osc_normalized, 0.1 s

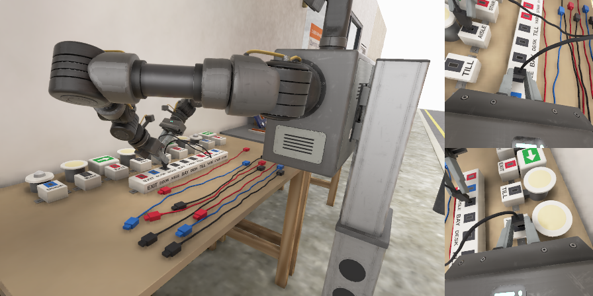R 686 5 80, 0 72 -69, 100 0 0, 23. L 541 133 79, -1 -72 -69, -100 1 0, 23. Base. Camera -130 756 400, 53 -80 -28, -82 -57 7

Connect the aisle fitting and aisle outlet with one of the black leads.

[0.000, -0.002, -0.026, 0.000, 0.000, 0.000, 0.99, 0.001, 0.001, -0.026, -0.001, 0.002, 0.005, 1.00, 0.000, 0.000, 0.000]
